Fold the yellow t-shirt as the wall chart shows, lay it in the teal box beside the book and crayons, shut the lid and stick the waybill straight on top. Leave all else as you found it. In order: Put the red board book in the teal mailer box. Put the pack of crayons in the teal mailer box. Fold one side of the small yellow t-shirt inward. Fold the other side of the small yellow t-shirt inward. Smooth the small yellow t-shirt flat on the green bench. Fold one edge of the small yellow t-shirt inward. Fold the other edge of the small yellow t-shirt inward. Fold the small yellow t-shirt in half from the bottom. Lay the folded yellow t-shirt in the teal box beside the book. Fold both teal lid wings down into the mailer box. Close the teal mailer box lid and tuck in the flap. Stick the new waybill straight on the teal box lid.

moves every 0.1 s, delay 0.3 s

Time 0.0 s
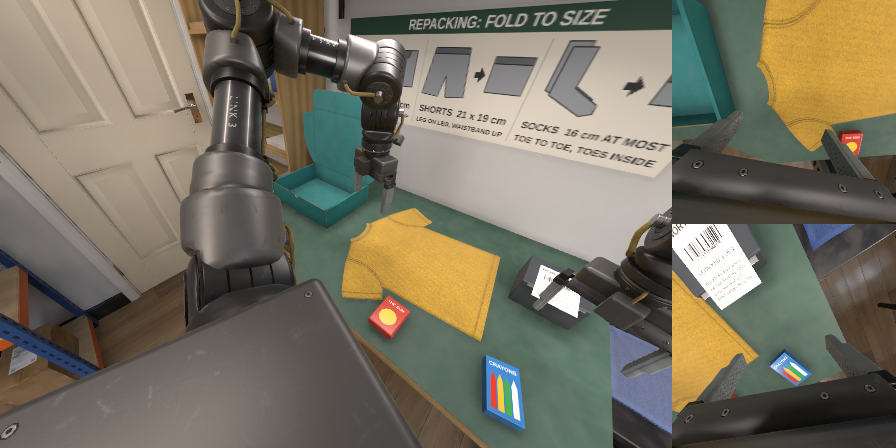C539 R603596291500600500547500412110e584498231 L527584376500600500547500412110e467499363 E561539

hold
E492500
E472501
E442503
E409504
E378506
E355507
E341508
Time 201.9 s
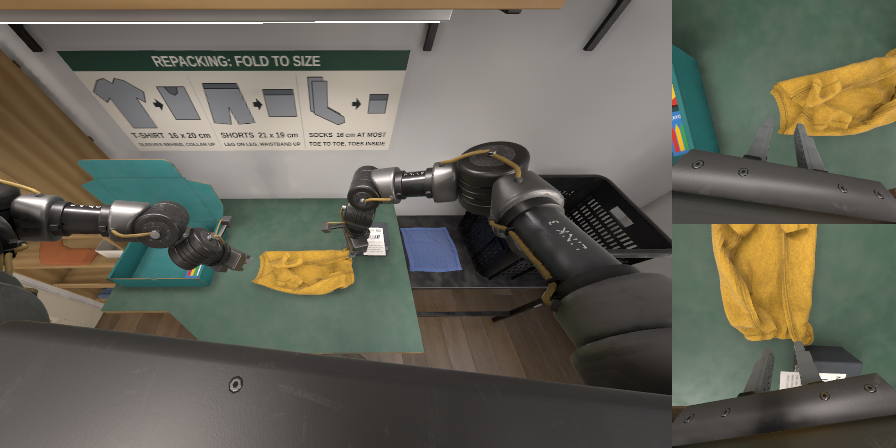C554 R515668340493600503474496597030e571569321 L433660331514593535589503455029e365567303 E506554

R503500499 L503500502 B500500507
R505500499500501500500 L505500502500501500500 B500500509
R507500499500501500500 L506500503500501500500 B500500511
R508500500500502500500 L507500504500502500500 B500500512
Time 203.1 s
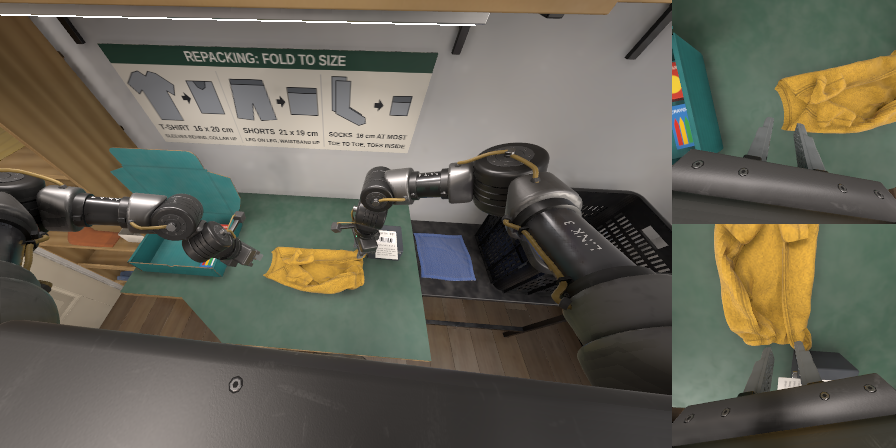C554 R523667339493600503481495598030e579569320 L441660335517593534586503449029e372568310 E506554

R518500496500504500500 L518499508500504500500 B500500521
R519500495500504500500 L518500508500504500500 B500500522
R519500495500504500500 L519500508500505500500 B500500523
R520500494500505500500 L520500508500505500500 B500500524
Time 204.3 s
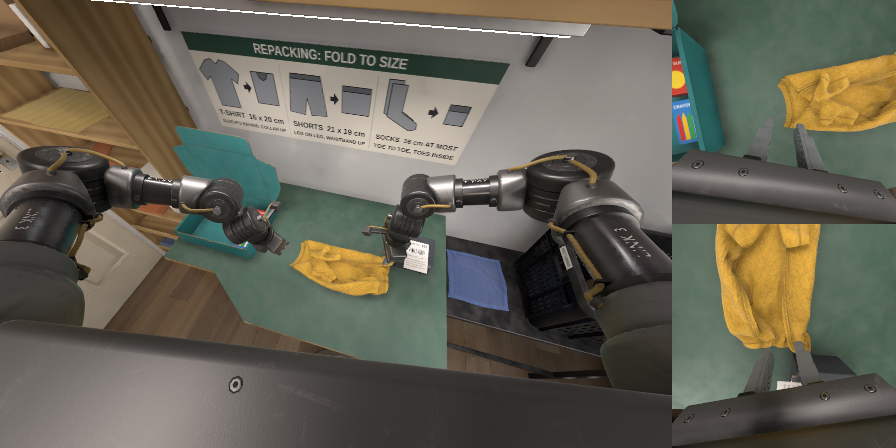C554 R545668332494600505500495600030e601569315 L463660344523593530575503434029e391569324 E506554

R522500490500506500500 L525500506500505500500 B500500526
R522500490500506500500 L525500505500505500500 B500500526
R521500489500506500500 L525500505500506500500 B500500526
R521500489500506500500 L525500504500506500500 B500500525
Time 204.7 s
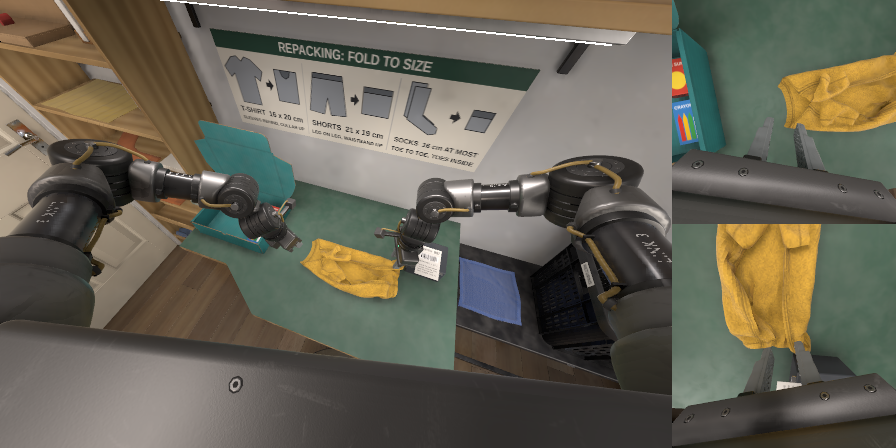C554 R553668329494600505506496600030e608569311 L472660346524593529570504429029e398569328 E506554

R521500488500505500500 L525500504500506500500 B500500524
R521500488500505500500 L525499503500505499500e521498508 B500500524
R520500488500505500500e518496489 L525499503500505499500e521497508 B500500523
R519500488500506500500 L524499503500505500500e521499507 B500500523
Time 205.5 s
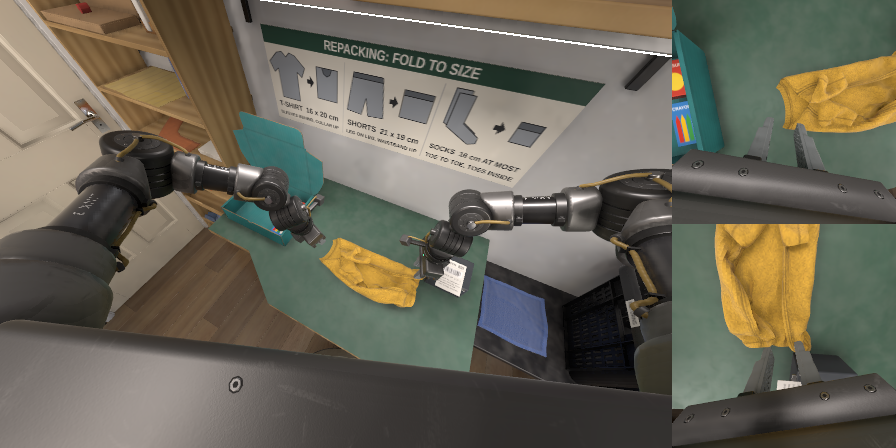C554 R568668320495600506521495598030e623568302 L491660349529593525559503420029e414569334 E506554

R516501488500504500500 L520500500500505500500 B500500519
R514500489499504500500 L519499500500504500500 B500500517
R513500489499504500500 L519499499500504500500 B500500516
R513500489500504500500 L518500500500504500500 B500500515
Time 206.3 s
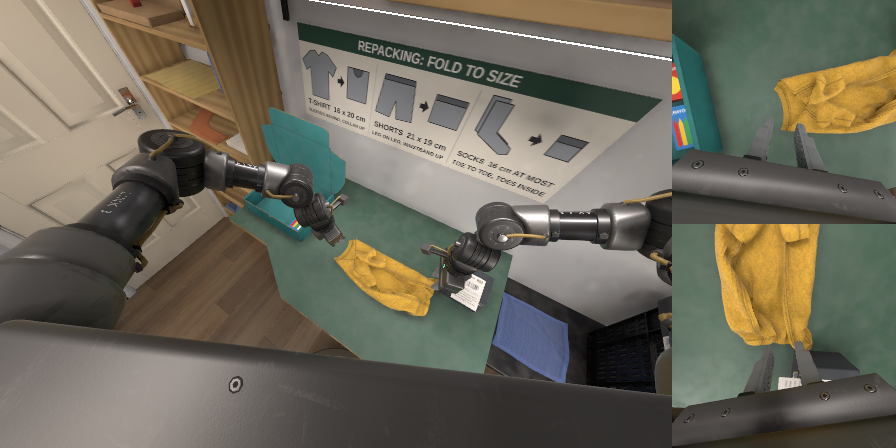C554 R580668311495600506532495595030e634568292 L506660349531593521549503413029e428570336 E506554

R508500493 L511500499 B500500508
R507500494500502500500 L510499499500502500500 B500500507
R506500495500502500500 L508500500 B500500505
R504500495 L506499500501502500500 B500500504
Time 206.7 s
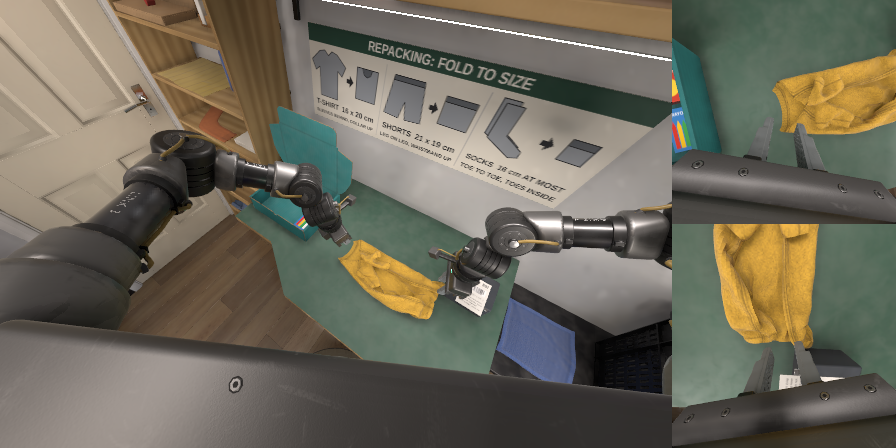C554 R584668308495600507536496593030e638568288 L512660349532593519545503411029e433571336 E506554

R504499496500501500500 L506500499
R503499497500501500500 L505500499
R502500498 L504500499500501500500
R502500498 L503499500
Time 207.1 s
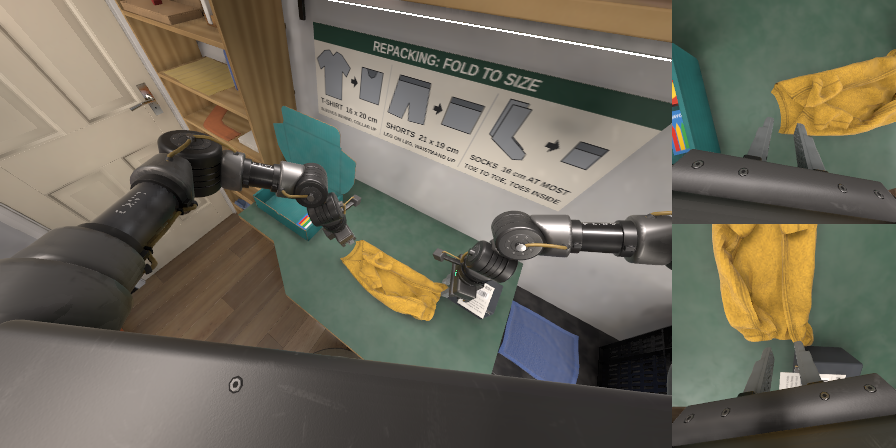C554 R586668306496600507538496592030e640568286 L514660349532593519544503410029e435571336 E506554

hold
L500500500
hold
hold
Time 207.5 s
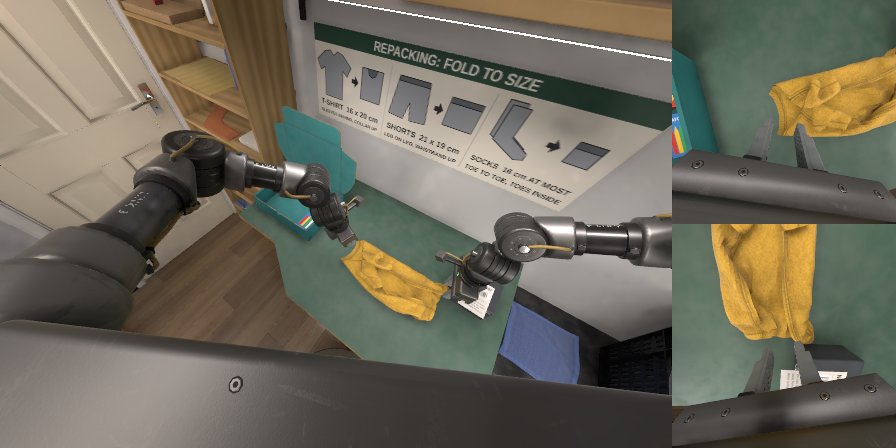C554 R587668305496600507539496592030e640568285 L516660348533593519543504410029e436571336 E506554

hold
E497501
E487506
E476511
E475513
hold
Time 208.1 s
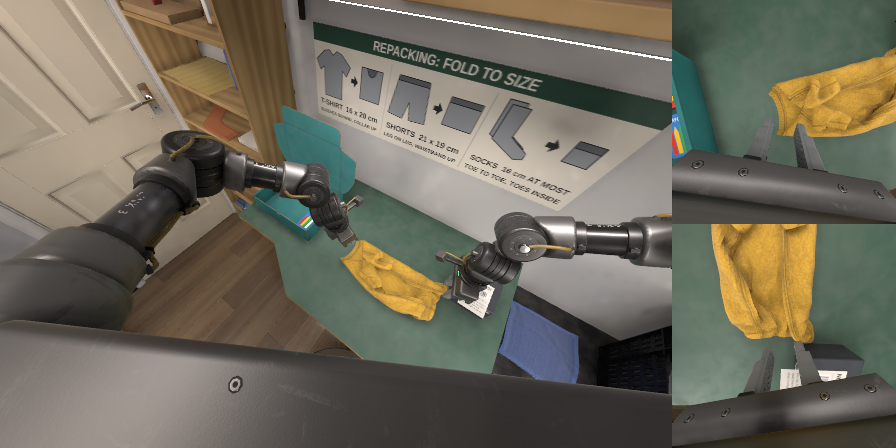C554 R586668306496600507538496592030e640567286 L515660348532593519543504410029e436571336 E505555

hold
hold
hold
hold
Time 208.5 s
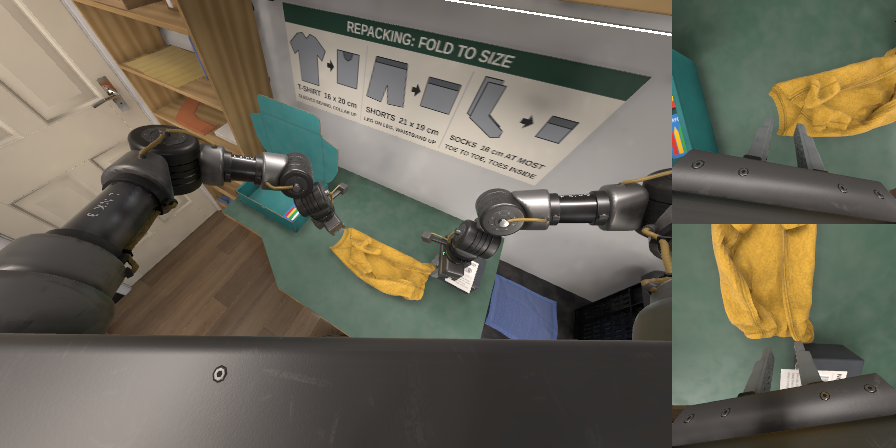C557 R579667314495600506530496595030e635567298 L505659350531593522551504414029e427571330 E500557

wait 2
R495500512500495499500 L499504498499496500500
R490500524500489497500 L498508496498492500500
R486500533501486496500 L497511494498490500500
R485500532501486496500 L496511495498490499500
R485501530501486496500 L496510495498490499500
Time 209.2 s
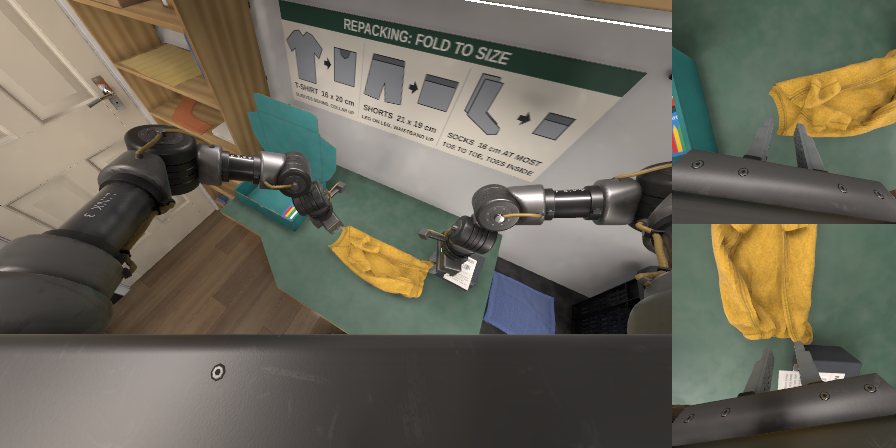C557 R578667317495600506526495596030e634567300 L504660350530593522554503416029e426571330 E500557

R485500528501486496500 L497509495498490500500
R485501528501487497500 L497509494498491500500
R484501527500487497500e474496518 L498510495498491500500
R483501526500487497500e473497517 L497510496498492500500
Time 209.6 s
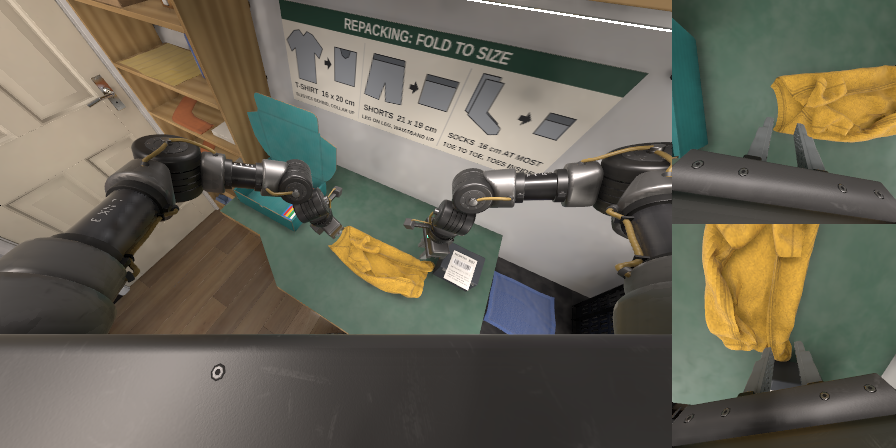C557 R573667328500600506507494600030e625566309 L503664347527593524565500424029e426575329 E500557

R482501524501487497500e473496516 L498509496498492500500
R482502522501488498500 L498508497498493500500
R482502521500488498500 L499507497498494500500
R482501520500488498500 L499507497498496500500
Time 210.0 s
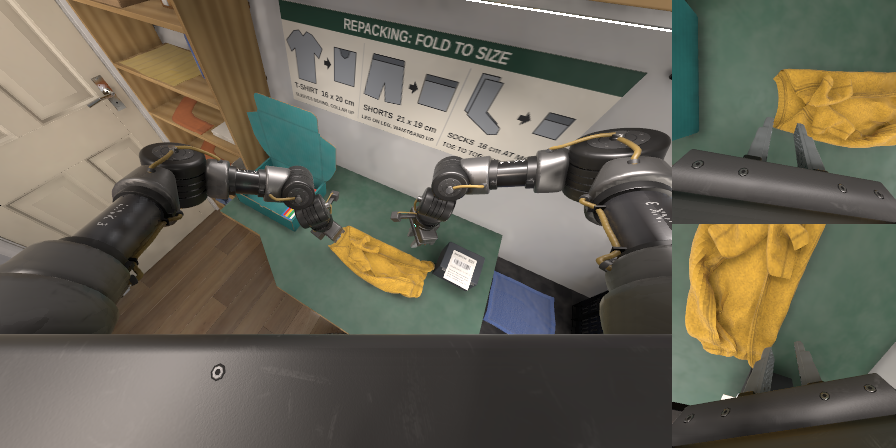C557 R566668340503600507487494599030e612565317 L502668346524594524574498433029e427579328 E500557

R481501519500488498500 L499507497498496500500
R480502517500488499500 L499507499
R479502515500489499500 L500506499499498501500
R479502514500489499500 L500505499
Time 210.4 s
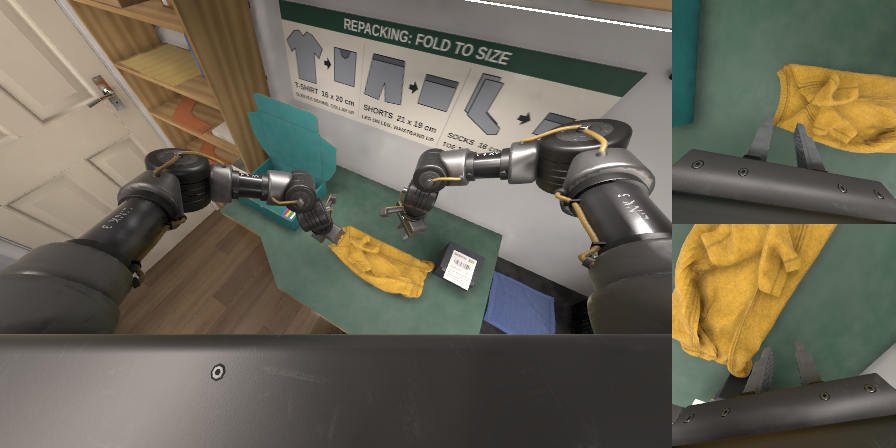C557 R560668347504600507473494596030e604565321 L501671345523595523578497437029e428581327 E500557

R479503513500489499500 L501505499499500501500
R479504512500489500500 L500506500499500501500
R478504511499489500500 L501506499499500501500
R478504510499490499500 L501505499499500501500
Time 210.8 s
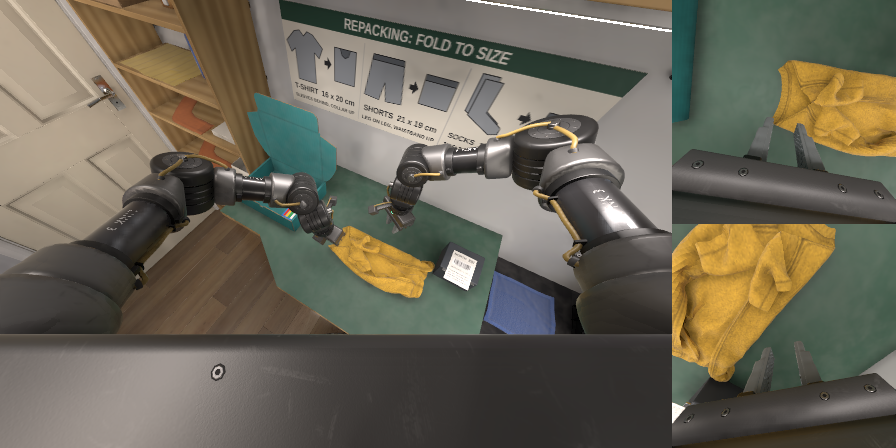C557 R551669354504600507457495590030e592566325 L501673344521595522579497439029e429583327 E500557

R478505509498490499500 L502504499499500501500
R477506508498490499500 L502504499499500501500
R476506507498490500500 L503504499
R476506506498490500500 L503504499499500501500
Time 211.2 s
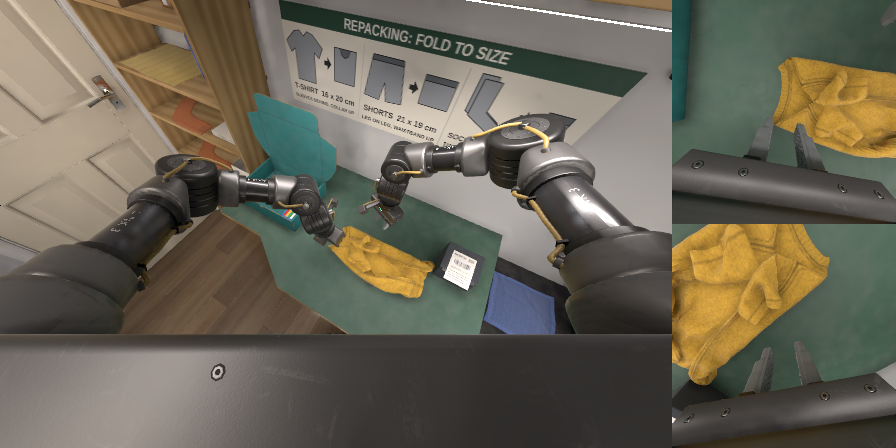C557 R544671358504600507446497584030e585567327 L501675344520596521579497439029e431584326 E500557

R476507505498490499500 L503504500e507499501
R476507504497491499500 L503504499499500501500
R475507503497491500500 L503503499
R475507502497491500500 L504503500499500501500
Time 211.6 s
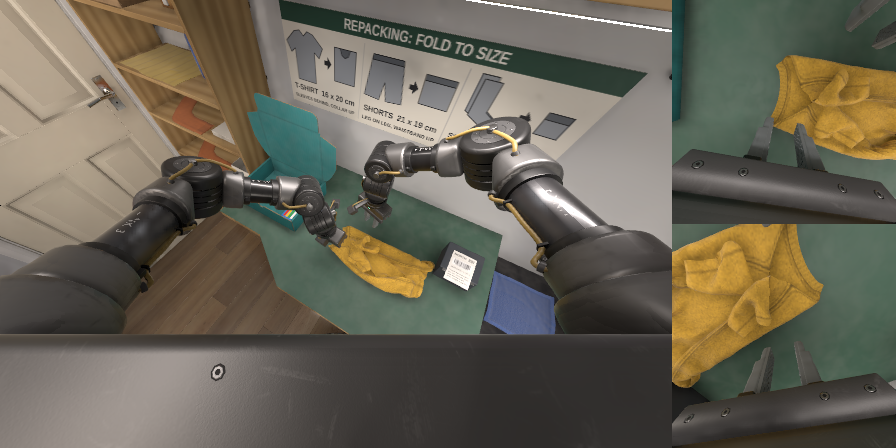C557 R534674361504600503434500575030e571569328 L503677344519596520580497440029e433584326 E500557

R474508501497491500500 L504503500
R474509499497492500500 L505502501498500501500
R475508499497492500500 L504501500
R483506498 L503501501
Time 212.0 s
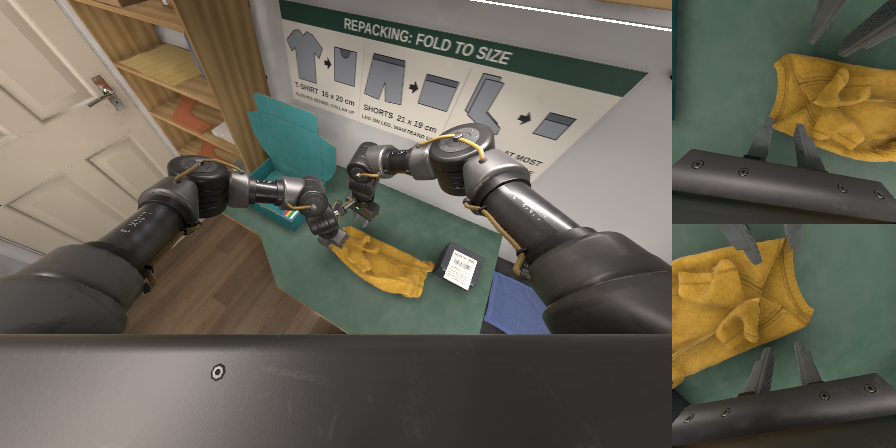C557 R524677362504600499425503566030e558572327 L504679344518597519580497440029e436585326 E500557

hold
hold
R501500501500500500500
hold
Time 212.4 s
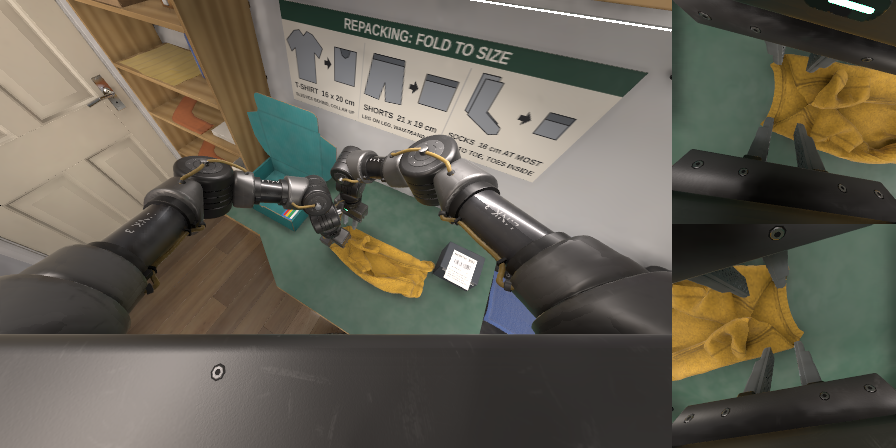C557 R517679362504600497421505561030e548575325 L505679344517597517580497439029e438585326 E500557

hold
hold
hold
R500499499
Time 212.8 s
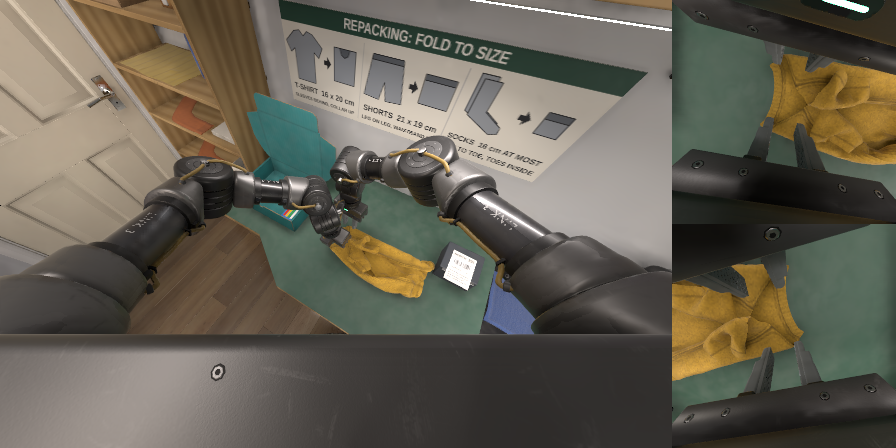C557 R517679362504600497421505561030e547575325 L505679344517597517580497440029e438585326 E500557

L501499500
hold
hold
hold
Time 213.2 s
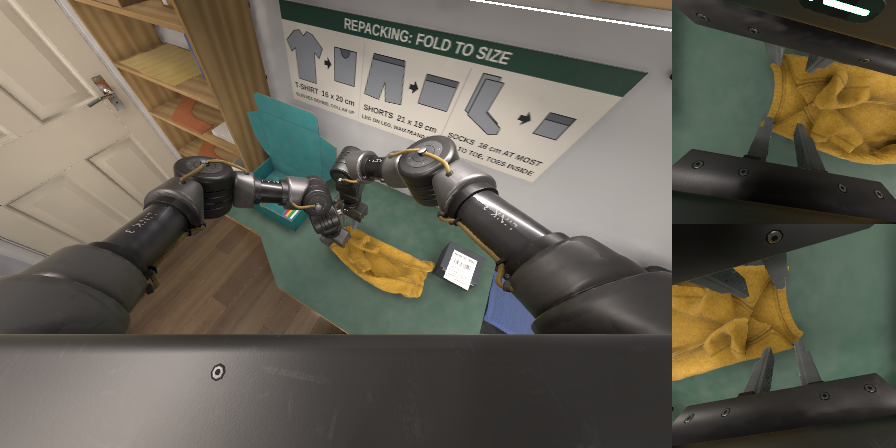C557 R517679362504600497421505561030e548575325 L505679344517597517580497440029e438585326 E500557

R500508501 L500507501499500500500
R500515501 L500514501498500501500
R499520500 L499519501
R499517500 L500517501498501501500
R500515500500500499500 L500515501
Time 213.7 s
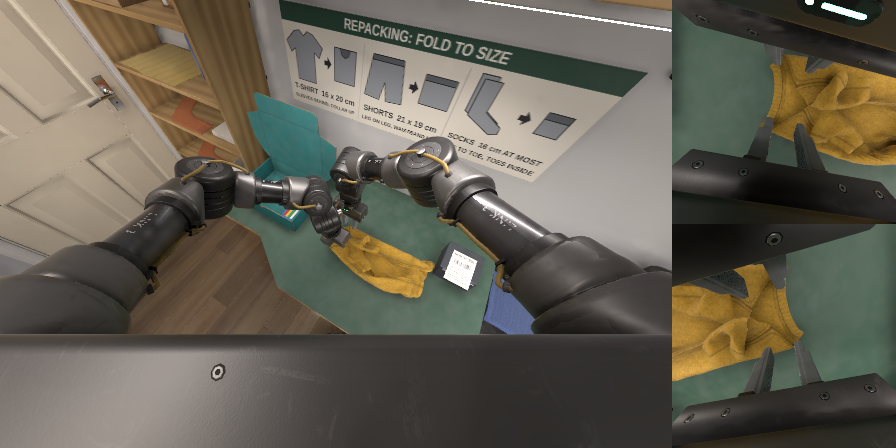C557 R517680362504600497421505561030e547576325 L505680345517597517580496440029e438585326 E500557

R499513499 L500512500499500500500
R499511500 L499511499
R499508500 L499509500
R500507500 L500507500
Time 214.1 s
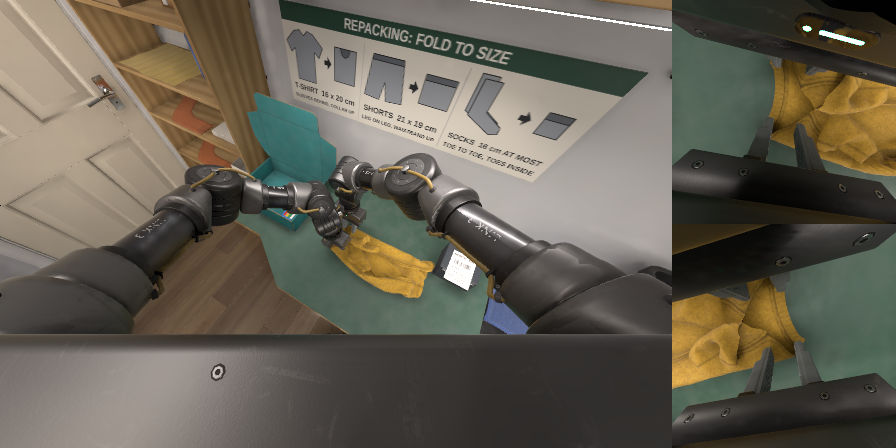C557 R517687362505600497421506561030e542582321 L505687345516598514579496439029e441589324 E500557

R500506500 L501505500
hold
hold
hold
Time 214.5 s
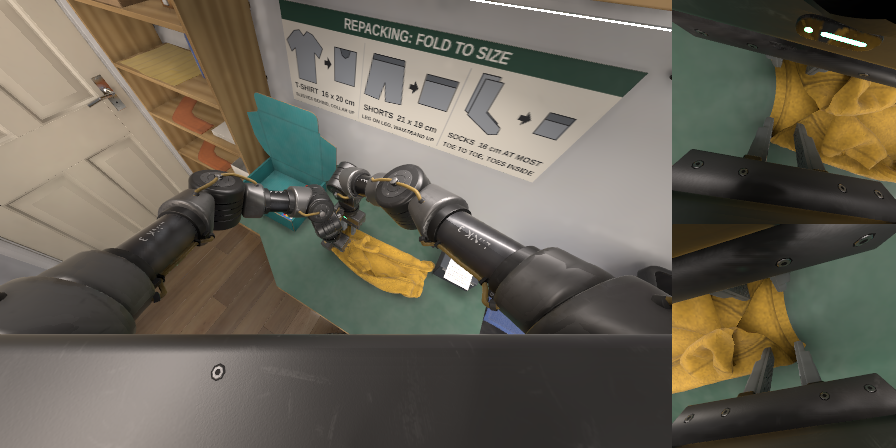C557 R517690362505600497421506561030e538586318 L505690345516598514579495439029e442591323 E500557

hold
Le499505497
Le496512494
Le494517491
Le494519490
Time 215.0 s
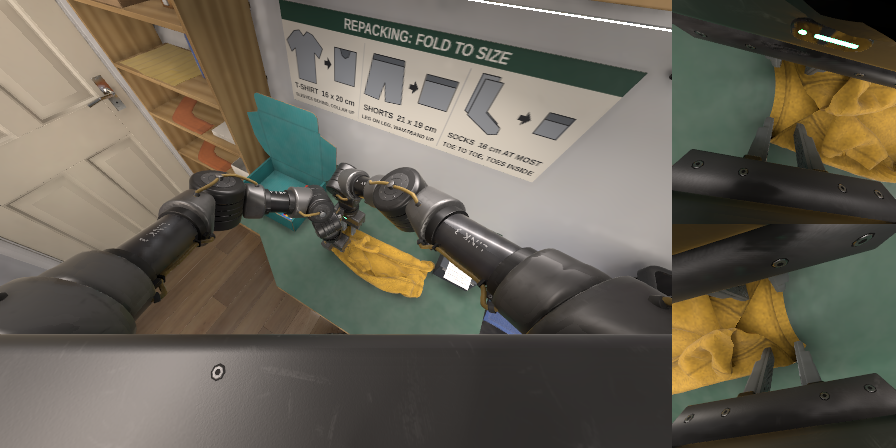C557 R517691362505600497421506561030e537587318 L505690345516598514579496439029e442591323 E500557

R501502499499500500500 L500501500499500499500e494517490
R501502499498500498500 L500501500498500498500e493514492
R501501500 L500501500498500497500
hold
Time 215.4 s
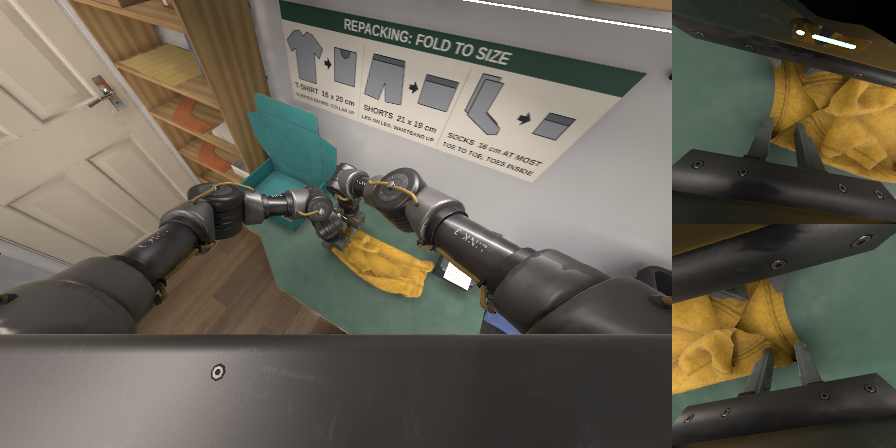C557 R517691362505600496421506561030e537587317 L505690345517598514579495439029e439598320 E500557

R500501500
hold
R500501500500500500497 L500501500500500500497
hold
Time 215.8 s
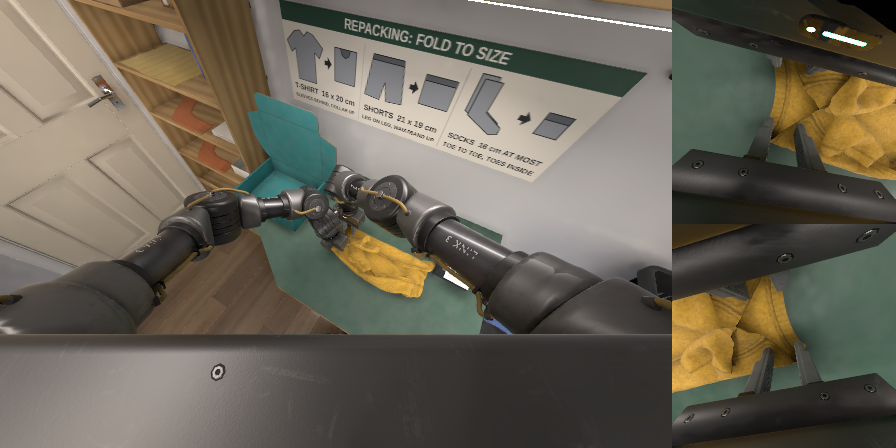C557 R517691362507600495421508561030e533589315 L506690345519597512579492439029e438600319 E500557

R501501499
R501501499
R501501499500500500497 L500501499500500500497
L501501499
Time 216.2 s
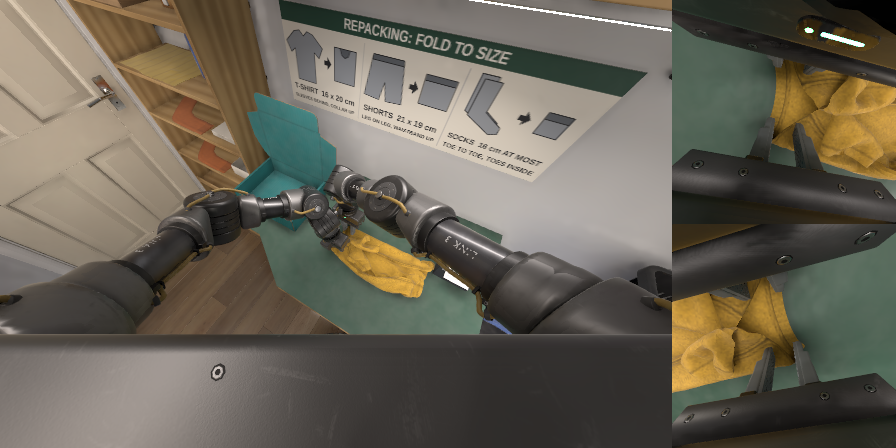C557 R517691362507600495421508561027e533589315 L505690345519597512579492439026e438600319 E500557

hold
hold
R501501499499500500497 L500501500500500500497
R501501499499500500496 L500501499500500500509
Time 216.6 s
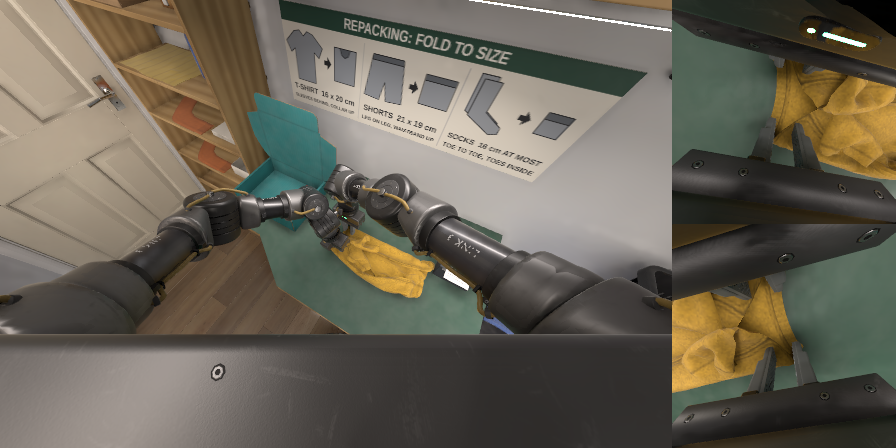C557 R517691362507600495421508561024e534589316 L506690345519597512579492439024e437600319 E500557

hold
hold
hold
R501501499 L501501500500500501497
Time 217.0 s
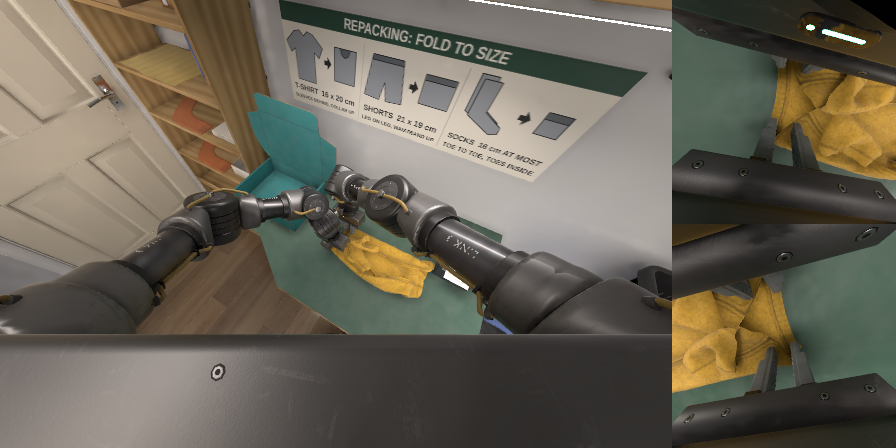C557 R517691362507600495421509561020e533589315 L506690345519597512579492439021e437600319 E500557

hold
L501501499
hold
R501501499500500500497 L500501500500500500497
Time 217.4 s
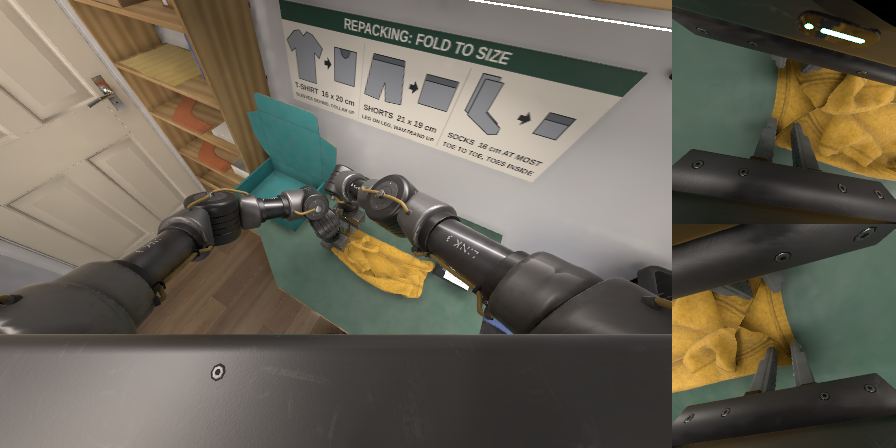C557 R517691362507600495421509561020e533589315 L506690345519597512579492439020e438600319 E500557

L500501500
hold
hold
R501501499500500500497 L500501500500500500497
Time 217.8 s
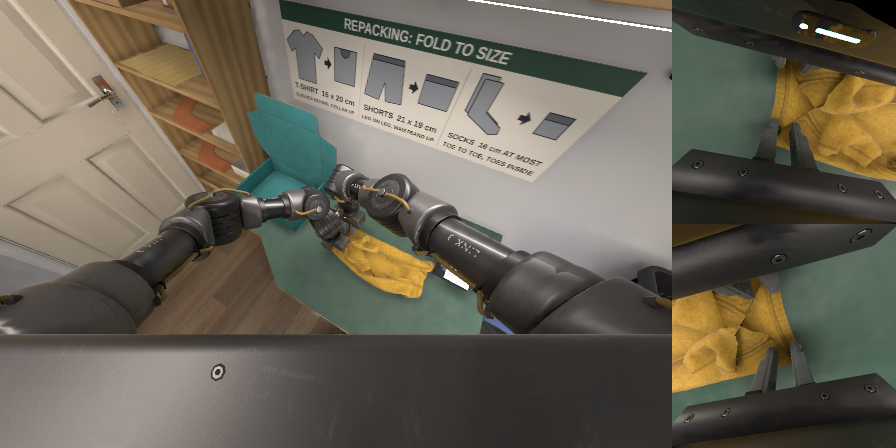C557 R517691362507600495421508561017e534589316 L506690344519597512579492440017e438600319 E500557

L501501500500500500508
hold
hold
R501501500500500500497 L500501499500500500497
